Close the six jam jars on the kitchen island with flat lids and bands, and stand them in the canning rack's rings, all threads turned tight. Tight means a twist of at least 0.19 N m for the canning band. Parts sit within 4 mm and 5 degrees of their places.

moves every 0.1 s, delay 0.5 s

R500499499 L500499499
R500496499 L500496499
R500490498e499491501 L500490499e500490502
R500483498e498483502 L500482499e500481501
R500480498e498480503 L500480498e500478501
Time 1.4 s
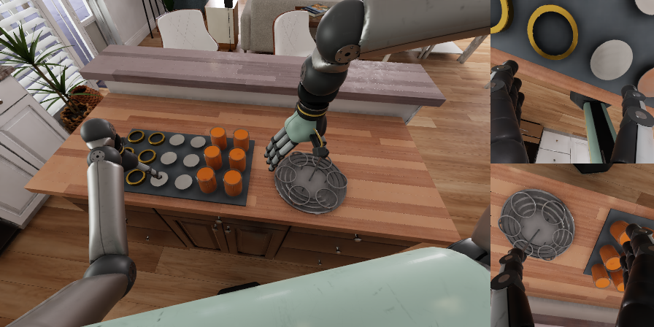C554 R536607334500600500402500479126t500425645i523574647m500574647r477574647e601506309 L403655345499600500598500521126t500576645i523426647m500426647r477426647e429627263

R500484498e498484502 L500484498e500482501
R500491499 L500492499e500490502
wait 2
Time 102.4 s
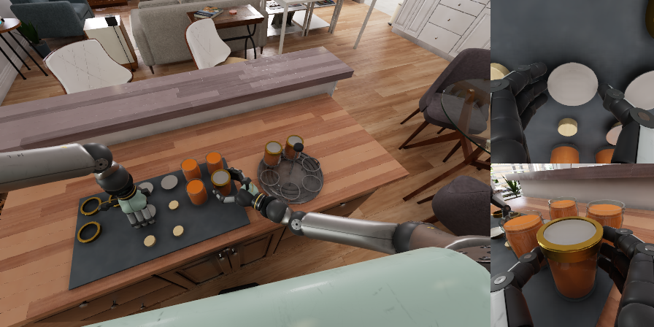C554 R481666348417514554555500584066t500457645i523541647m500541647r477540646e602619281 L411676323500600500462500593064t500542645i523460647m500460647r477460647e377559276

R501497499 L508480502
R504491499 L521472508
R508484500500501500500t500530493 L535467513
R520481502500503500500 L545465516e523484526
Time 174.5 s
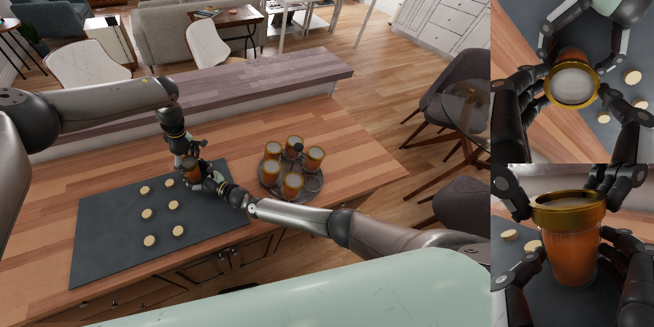C554 R448672363417514554554500584064t500459645i523541647m500541647r477541646e567625291 L446655365500600500469500405065t500541645i523465646m500459647r477466646e417551304

L501501498500555500500e505498501
Re499498504 L501501499500555500500e503505501
L501501498500555500500e501505501
L501501498500555500500e502504501
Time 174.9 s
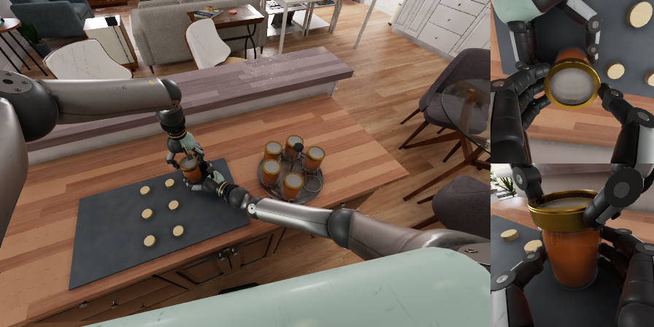C554 R448673363417514554554500584063t500460645i523541647m500541647r477540646e567625291 L446655365500600500412500453065t500541645i523465646m500459647r477466646e420546305

L501501498500555500500e502504501
L501501498500554500500e502504501
L500501498500554500500e503502501
L500501498500556500500e503502501
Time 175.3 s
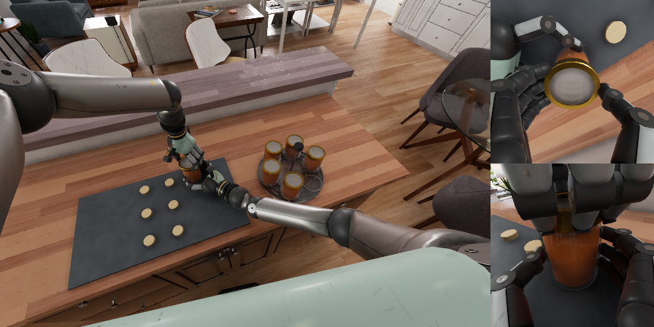C554 R448672363417514554554500584063t500460645i523541646m500540646r477540646e568625292 L446654365500600500410500543065t500541645i523465646m500459647r477466646e421543305

L500501498500555500500e503502501
L500501498500555500500e504503501
L500501498500555500500e503502501
L500500498500555499500e501502500
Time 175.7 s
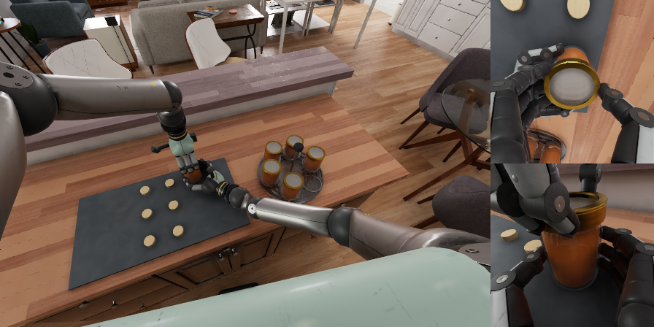C554 R449672363417514554554500584063t500460645i523541646m500540646r477540646e568625292 L446655365500600500471500596065t500541645i523465646m500459647r477466646e421544305

Re498500501 L500501498500555499500e502503501
L500501498500552500500e501504501
L500501498500544500500e501507501
L500500498500533500500e498511500
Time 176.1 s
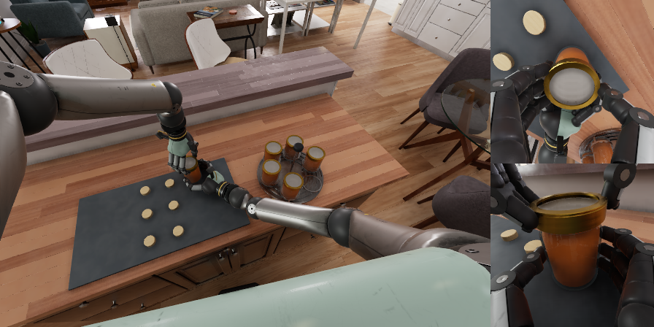C554 R448672363417514554554500584063t500460645i523541646m500540646r477540646e567625292 L446655365500600500551500586065t500541645i523465646m500459647r477466646e421543305

L500500499500518500500
hold
hold
L501500498500500499500t500473494i500514498m500518498r500514498
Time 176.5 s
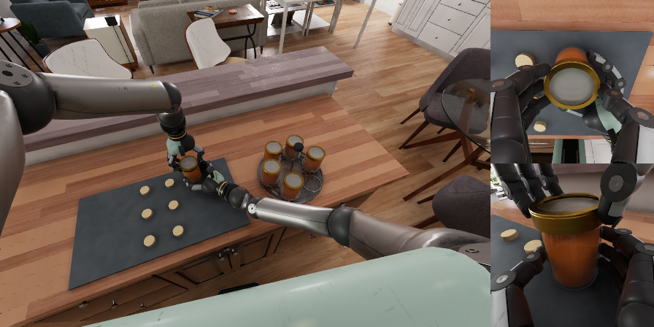C554 R448672363417514554554500584063t500460645i523541646m500540646r477540646e568625292 L446656365500600500598500522065t500541645i523465646m500459647r477466646e421543305

L501500498500501499500t500487498i500506499m500508499r500506499
L501500499500501500500t500501500i500500501m500500501r500500501e501508501
L501500499500501500500i500499500m500499500r500499500e500509501
L500500499500502500500t500501500e501506501
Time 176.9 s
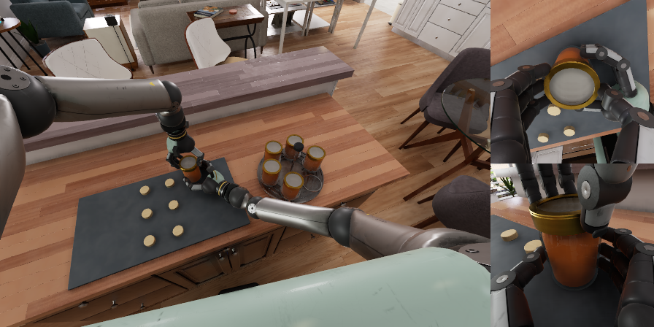C554 R449672363417514554554500584063t500460645i523541646m500540646r477540646e568625292 L446655365500600500600500490065t500541645i523465646m500459647r477466646e420544305

L500500498500499500500i500499500m500499500r500499500
L501500498500485500500t500501500i500498500m500499500r500498500
L501500499500469500500t500503500i500496500m500496500r500496500
L500499499500455500500t500504500
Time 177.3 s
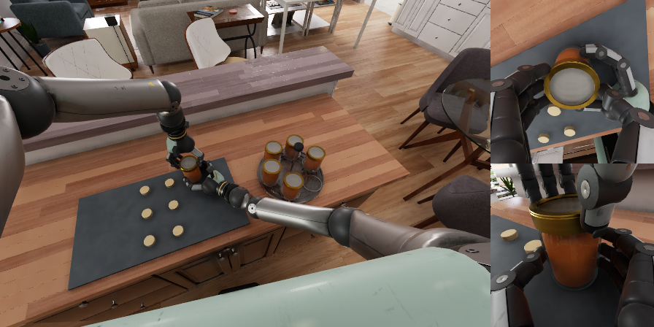C554 R449672363417514554554500584063t500460645i523541646m500540646r477540646e568625292 L446655365500600501599500489066t500542645i523465646m500458647r477465646e419546305

L500498499500446500500t500503500
L500499498500443500500t500501500i500498500m500500499r500498500
L500499498500444500500t500499500i500497500m500502500r500496500e500511500
L500499499500443500500i500497500m500503500
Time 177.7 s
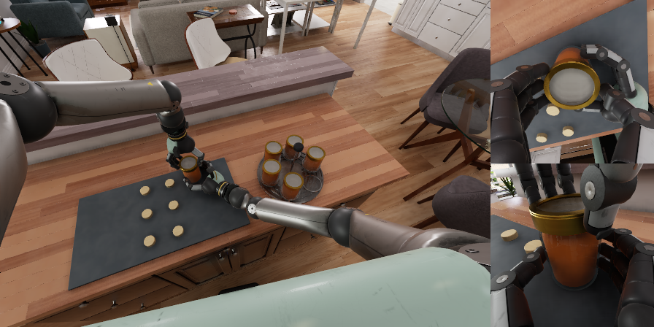C554 R448672362417514554554500584063t500460645i523541646m500540646r477540646e568625292 L446656365500600501600500497070t500544645i523463647m500456647r477463647e418547305

L501499499500443501500
L500499499500443501500
L500499499500441500500e502510500
L500499498500442500500e503504501
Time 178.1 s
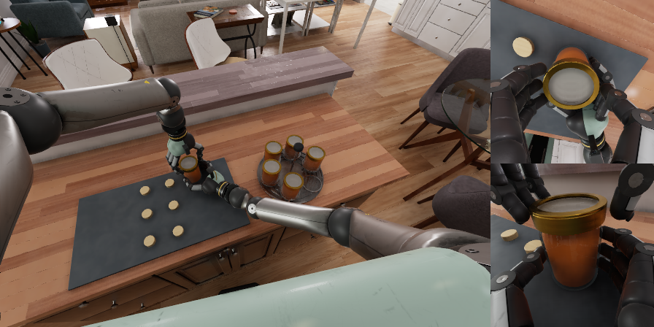C554 R448672362417514554554500584063t500460645i523541646m500540646r477540646e568625292 L447656365500600500581500559075t500547645i523460646m500453647r477460646e417553304

L500499499500442501500e506500502
L500499499500443501500e506500502
L500499499500444500500e503500500
L500499498500451500500e504494501
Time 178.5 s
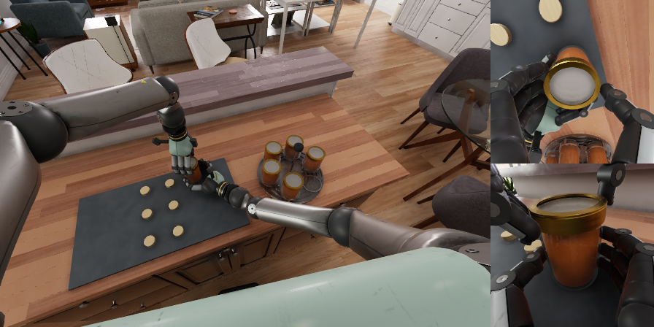C554 R448672362417514554554500584063t500460645i523540646m500540646r477540646e568625292 L447656365500600500496500600072t500546645i523457646m500456647r477457646e416558304

L500499498500460500500e505493503
L500498498500476500500
L500499498500491500500
hold
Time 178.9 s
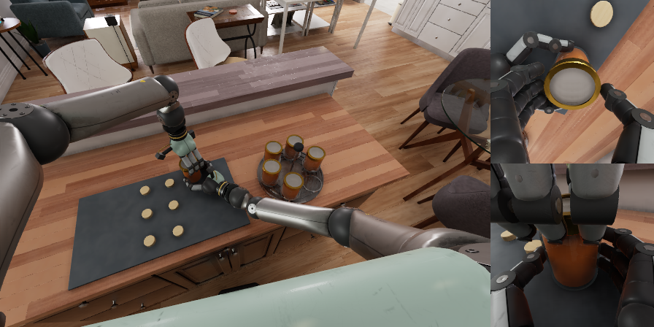C554 R448672362417514554554500584063t500460645i523540646m500540646r477540646e568625292 L446656365499600500421500561072t500546645i523457646m500456647r477457646e416559304

hold
Lt500499500i500501500m500501500r500501500
Lt500495500i500505500m500504500r500505500
Lt500492500i500508500m500508500r500508500
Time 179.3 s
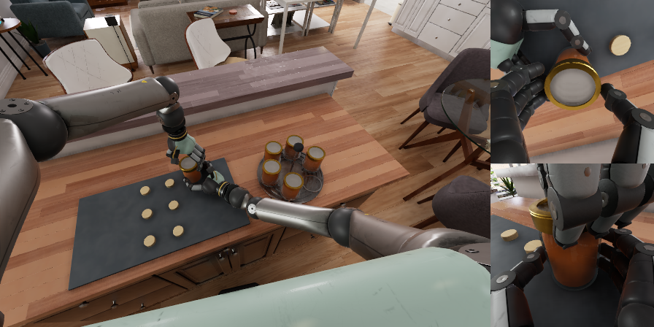C554 R448672363417514554554500584063t500460645i523541646m500540646r477540646e568625292 L446656365500600500400500507072t500546645i523457646m500456647r477457646e416557304

Lt500489500i500506500m500511500r500510500
Lt500501500i500505500m500499500r500505500
Lt500501500i500505500m500499500r500505500
Lt500494500i500502500m500503500r500501500
Lt500485498i500504499m500508499r500504499
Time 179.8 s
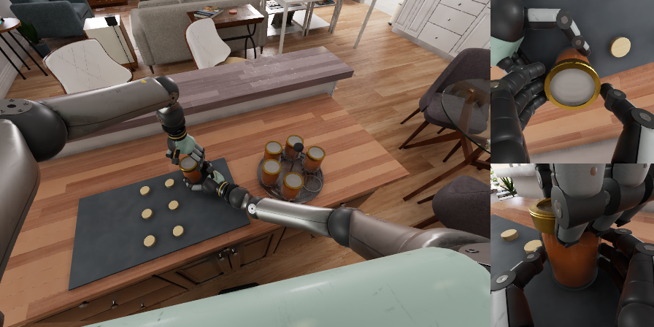C554 R448672362417514554554500584063t500460645i523540646m500540646r477540646e568625292 L446656365500600500400500505070t500545645i523458646m500457647r477458646e416557304

L500499499500501500500t500478497i500507499m500511499r500507499
L500499499500514500500t500480497i500508499r500508499e506494502
L501499499500530500500t500480497i500509499m500511499r500509499
L501499498500544500500t500481497
L501499498500552500500
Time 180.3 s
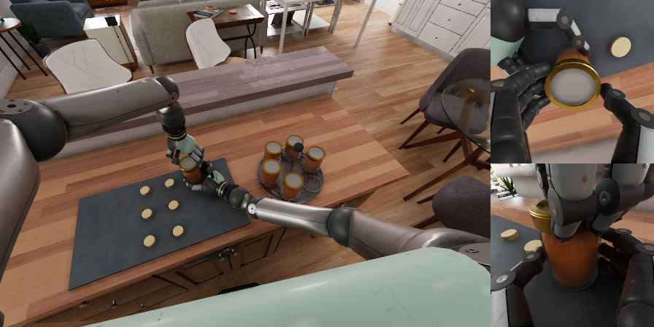C554 R448672362417514554554500584063t500460645i523540646m500540646r477540646e568625292 L446656365500600500400500506068t500544645i523465647m500458647r477465647e416557304

L501500499501555500500
L501499498500558499500
L501499498500558499500e510485502
L501500499500557500500
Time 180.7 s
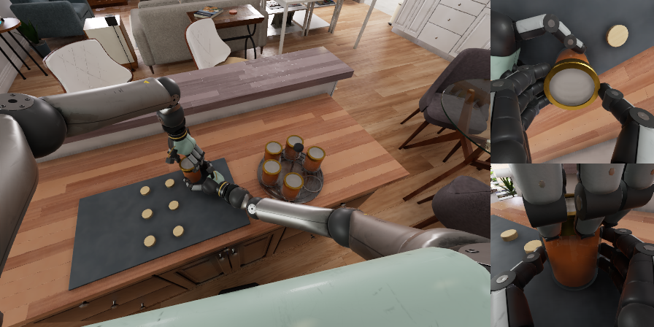C554 R449673363417514554554500584063t500460645i523541646m500540646r477540646e568625292 L446656365500600499407500536065t500542645i523465646m500458647r477465646e417555304

L501499498500556500500e506492502
L501499498500557499500e502502500
Re499501501 L500500499500558499500e501502500
L500499498500557500500e502501501
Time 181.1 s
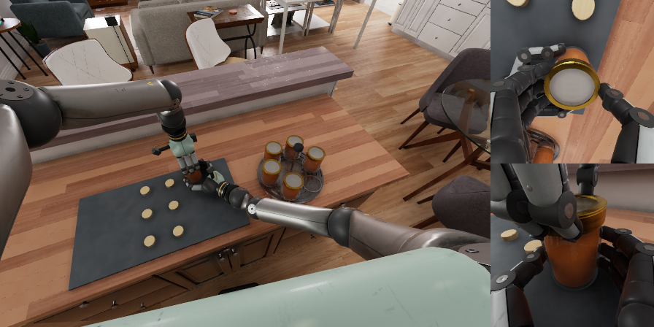C554 R449673362417514554554500584063t500460645i523541646m500540646r477540646e568625292 L446656365500600500465500594065t500542645i523465646m500458647r477465647e419550305

L501499498501552500500e500506500
L501499498500546499500e497511500
L500499498500539499500
L500499499500531500500e502506501
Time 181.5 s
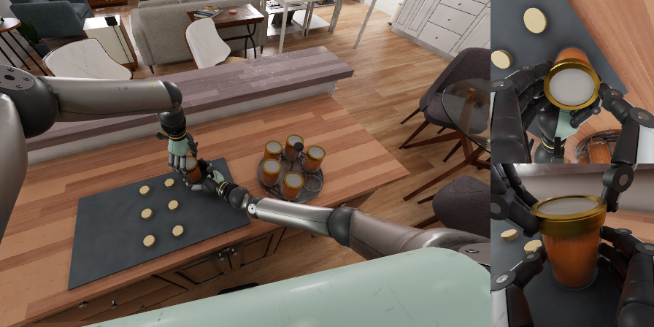C554 R448671363417514554554500584063t500460645i523541646m500540646r477540646e568624292 L446655365500600500548500588065t500542645i523465646m500458647r477465647e421544305

L500500500501525500500i500514498m500512499r500504499
L500500501501520500500i500516498r500501500
L500499502501513500500i500518497r500498500
hold
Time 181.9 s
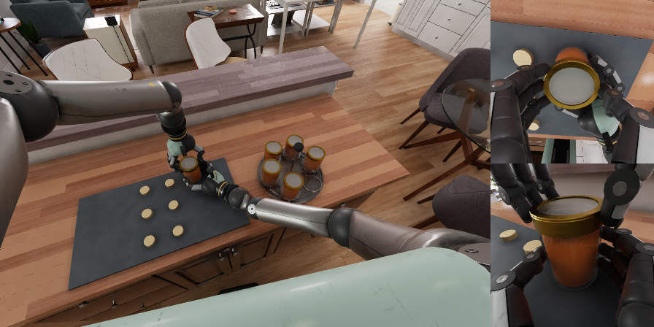C554 R449672363418514555555500583063t500459645i523540646m500540646r477540646e568625291 L447656365500600500595500533066t500541645i523463647m500458647r477467646e419547305

L500499501i500516498r500502500
hold
Rt500526494i500484499m500485499r500485499 Lt500485498i500513498m500511499
Rt500511499i500493500m500494500r500494500 Lt500494500i500506500m500504500r500501500
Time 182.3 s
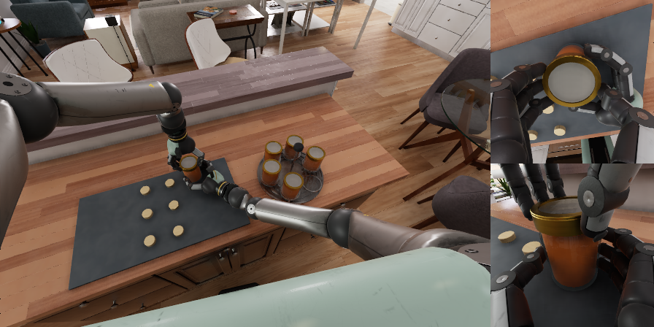C554 R449672363418514556556501583063t500460645i523540646m500540646r477540646e567625292 L447657364500600500600500501064t500540645i523461647m500458647r477470646e419547305

R500499497501498500500t500499500i500501500m500500501r500500501 L500499501500501500500t500501500i500499500m500499500r500499500
Rm500501500r500501500 L500499501500500500500
Rt500499500 L500499500i500499500m500499500r500499500
R499499498500499500500t500499500i500500499 L500499499501499500500t500501500i500499500m500499500r500499500
R499499498500500500500t500498500i500501500m500501500r500501500 Lt500502500i500498500m500498500r500497500
Rt500493500i500505500m500505500r500505500 L500499499500498500500t500506500i500494500m500494500r500492500
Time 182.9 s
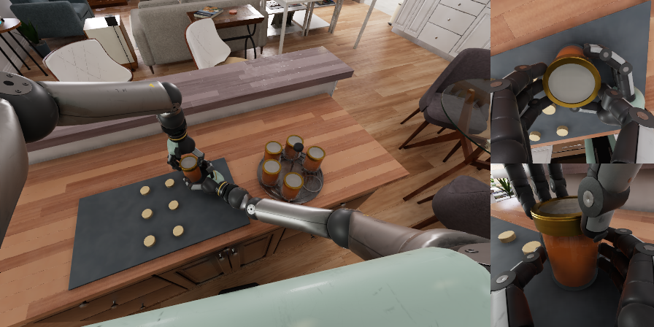C554 R449672363418514556556501583064t500459645i523541647m500541647r477540646e567625291 L446656365500600500600500500066t500541645i523461647m500458647r477469646e419547305

R500499499501501500500i500506500m500506500r500506500 L500498499t500508500i500493500m500492500r500485500
R500496499t500495500i500504500 L501491499500499500500t500505500i500495500m500494500r500484500
R501494500500500500500i500501500m500501500r500502500 L500480499m500499500r500491500
R501492500500499500500i500499500 L496467495500499500500m500502500r500498500
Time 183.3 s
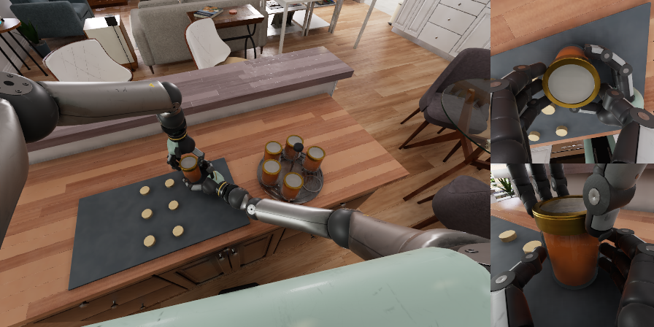C554 R448672363418514555556501583068t500457645i523544646m500543647r477542646e567625291 L446656365500600500600500501069t500543645i523459647m500456647r477467646e419547305

R500491499r500499500 L490459490500497500500m500503500r500502500
R499491499500499500500 L479460480500489500500m500503500
R499492499 L468469471500479500500
R500492500500499500500 L458476464500470500500m500502500
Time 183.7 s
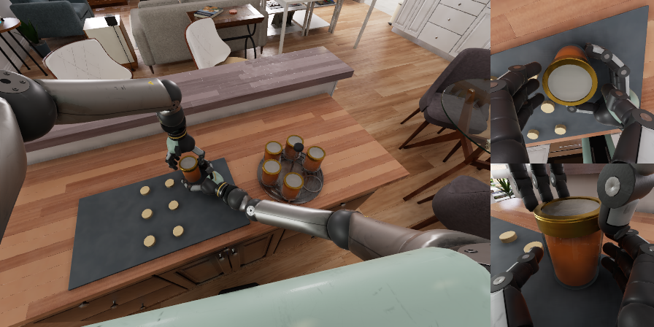C554 R448672362418514556556500583079t500452645i523548646m500548647r477548646e567626290 L447654365500600500600500503082t500549645i523453647m500449647r477452647e419546305

R500492500 L454481460500466500500
R500494499500499500500 L453483458499465500500
L454483459499465500500
R501499499 L457484461499467500500
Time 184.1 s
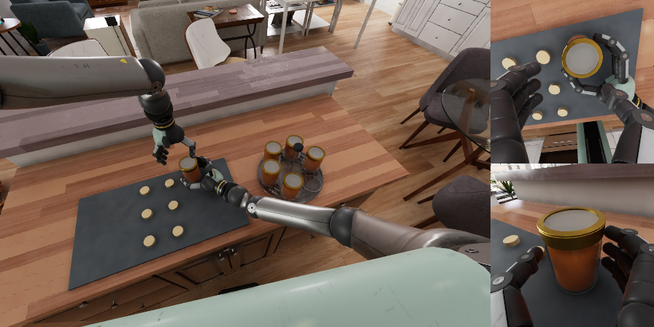C554 R448668363417514555555500583078t500452645i523548646m500548647r477547646e568625292 L440638359500600501599500514079t500549645i523453647m500452647r477452647e410536300

L462485464500471500500
L471488472500480501500e481493471
L480492481499487501500e492489483
L491495491499494500500e498492493
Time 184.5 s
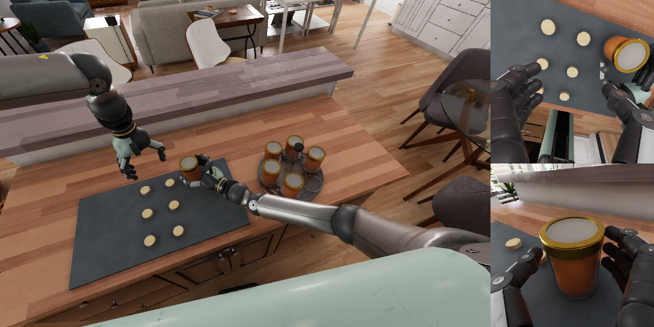C554 R448666363417514554554500584078t500451645i523548646m500548647r477547646e571624293 L421630342500600501579499561078t500549645i523453647m500453647r477453647e388532285

L498498496499498500500
hold
hold
hold
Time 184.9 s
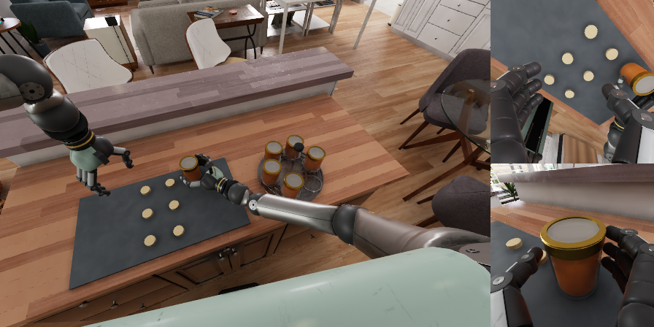C554 R448666363417514554554500584078t500451645i523548646m500548647r477547646e571624293 L406624328500600501551499586078t500549645i523453647m500453647r477453647e374531267

hold
L502499499
hold
R502499499
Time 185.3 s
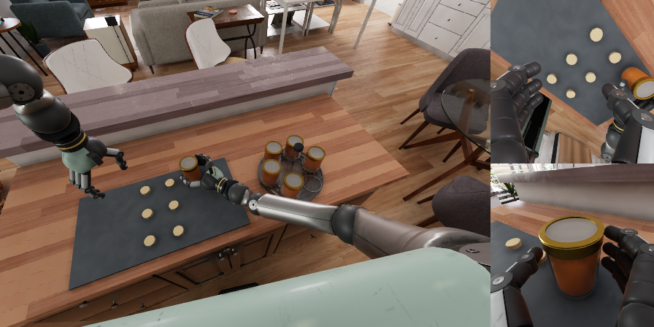C554 R448666363417514554554500584078t500451645i523548646m500548647r477547646e571624293 L404624326500600500547500588078t500549645i523453647m500453647r477453647e372528264

L502499499
hold
hold
Rt500502500i500497500m500497500r500497500
R501499499t500505500i500493500m500494500r500493500
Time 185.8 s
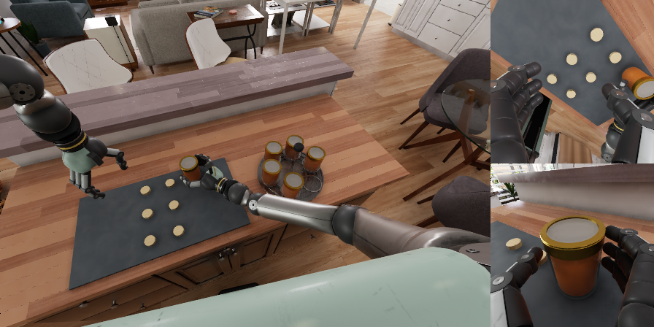C554 R448666363417514554554500584078t500451645i523548646m500548647r477547646e571624293 L404624326500600500548500588078t500549645i523453647m500453647r477453647e373528265

Rt500509500i500490500m500491500r500490500
Rt500510500i500488500m500489500r500489500
Rt500509500i500501500m500501500r500501500
Rt500502500i500499500m500499500r500499500
Rt500514498i500493499m500494499r500493499
Rt500524495i500484498m500485498r500485498
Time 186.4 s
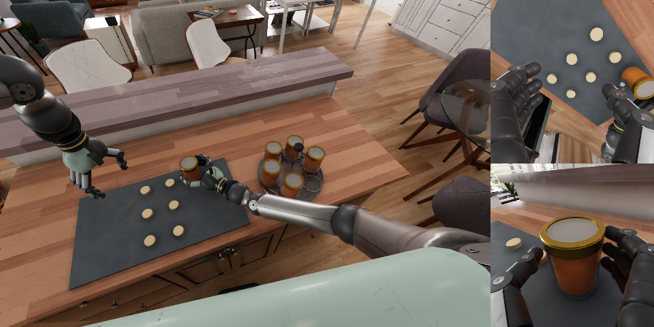C554 R448666363417514554554500584075t500453645i523545646m500546647r477545646e571624293 L404624326500600500548500588078t500549645i523453647m500453647r477453647e373528265

Rt500529493i500482498m500483498r500482498
R501498499
R502495498t500530492i500481497m500482497r500481497
R504488497
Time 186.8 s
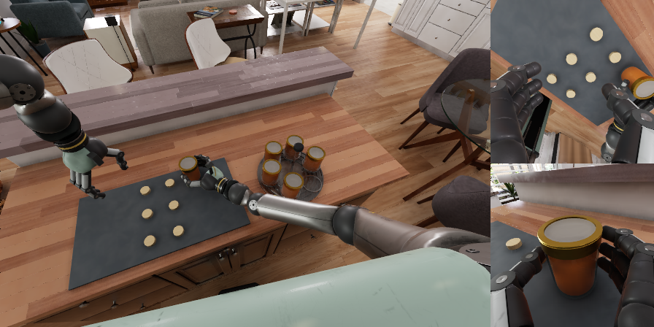C554 R448666363417514554554500584067t500458645i523543647m500543647r477542647e571624293 L404624326500600500548500588078t500549645i523453647m500453647r477453647e372528264

R511481494501501500500
R523481488501502500500e527496497
R535484481500503500500e537495492
R545487476500503501500e544494485
R551490473501503501500e546493480
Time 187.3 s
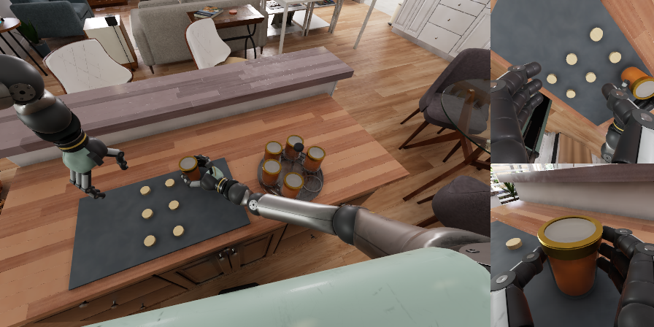C554 R448666362417514553554500584063t500459645i523541646m500540646r477540646e571624293 L404624326500600500548500588078t500549645i523453647m500453647r477453647e373528264

R553492472501504501500e546490478
R553491471501504501500e545486477
R552491471501504500500e542483477
R552492471500504500500e541480477
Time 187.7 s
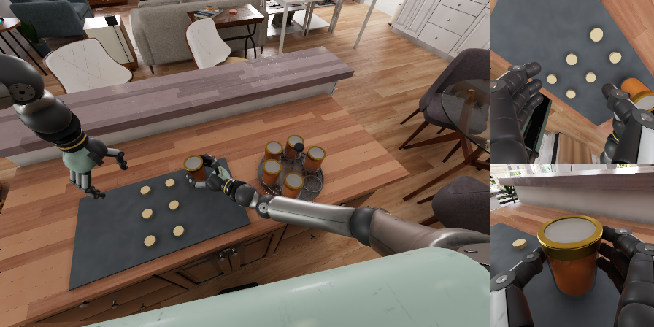C554 R458659358418515556557500583063t500459645i523541646m500540646r477539646e584622291 L404624326500600500548500588078t500549645i523453647m500453647r477453647e373528264

R553493472500504501500e539477477
R554493473501504501500e536474478
R555494475501504501500e533471480
R555496477501504501500e530469482
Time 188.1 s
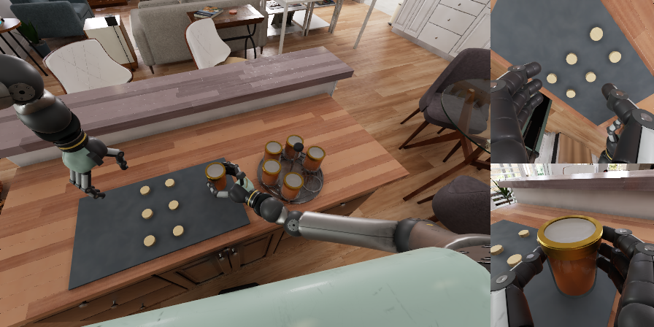C554 R480656346422514560561500579063t500459645i523541646m500540646r477539646e604618281 L404624326500600500548500588078t500549645i523453647m500453647r477453647e372528264

R556498478501505500500e527468484
R557499480500505500500e523469487
R557500483500505501500e520470489
R558500487501505501500e516471492
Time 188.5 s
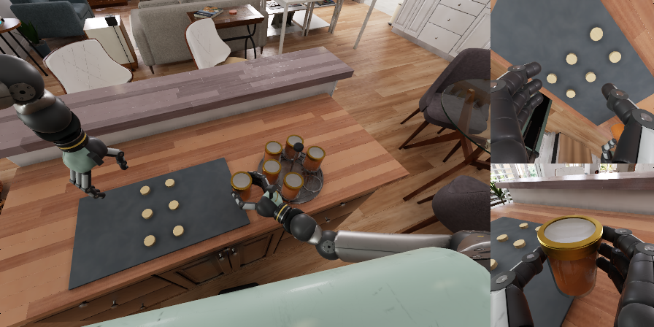C554 R503653335426514565566500575063t500459645i523541646m500540646r477539646e622607271 L404624327500600500548500588078t500549645i523453647m500453647r477453647e372528265

R559501494501504500500
R557501504
R552502517
R545502530500498500500
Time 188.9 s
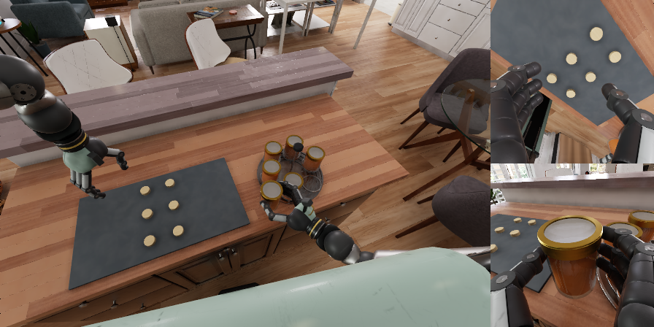C554 R528652326430515570571500570063t500459645i523541646m500540646r477539646e634593265 L404624327500600500548500588078t500549645i523453647m500453647r477453647e372529265

R537500543500496500500
R529500548500495500500
R518501545500495500500
R507502536500497500500
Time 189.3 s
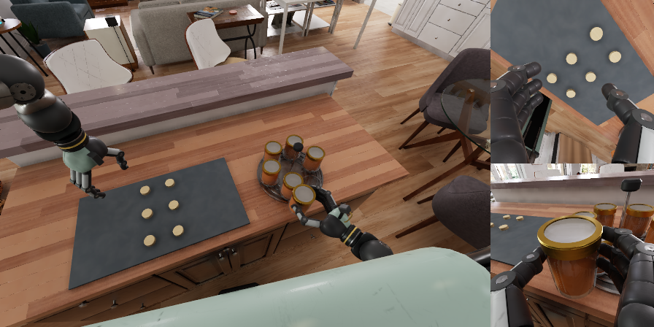C554 R550652324434514574575500567063t500459645i523541646m500540646r477539646e641579263 L404624327500600500548500588078t500549645i523453647m500453647r477453647e372529265

R499501526501499499500
R494500514
hold
R498498499500500500500
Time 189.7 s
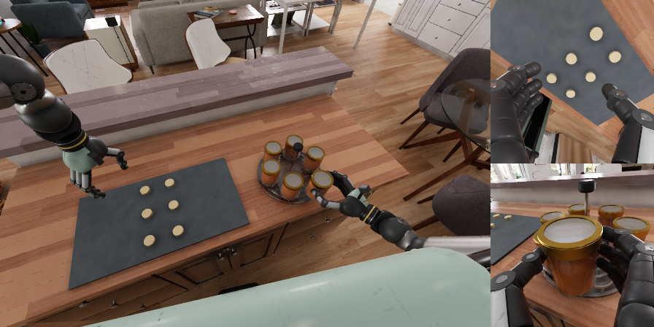C554 R570654342430514570571501571063t500459645i523541646m500540646r477539646e641575266 L404624327500600500548500588078t500549645i523453647m500453647r477453647e372529265

hold
hold
hold
hold
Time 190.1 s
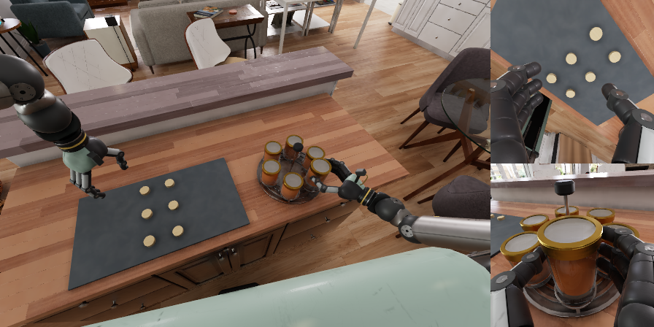C554 R570655354427514567568500573063t500459645i523540646m500540646r477539646e639579268 L404624326500600500548500588078t500549645i523453647m500453647r477453647e372528264

R498499499
hold
hold
hold
R500499497
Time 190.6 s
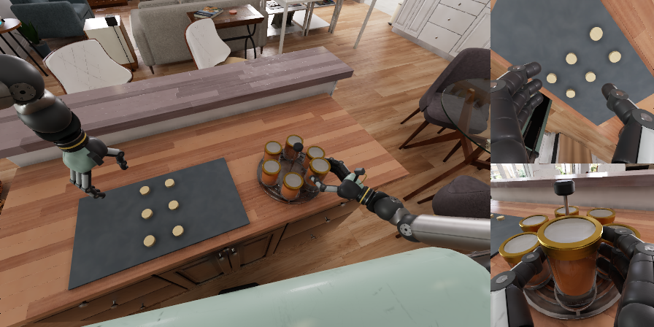C554 R570655354427514567568500573063t500459645i523540646m500540646r477539646e639579268 L404624327500600500548500588078t500549645i523453647m500453647r477453647e372528265

R501501496
R501506496
R500511498
R499514499
R499515499
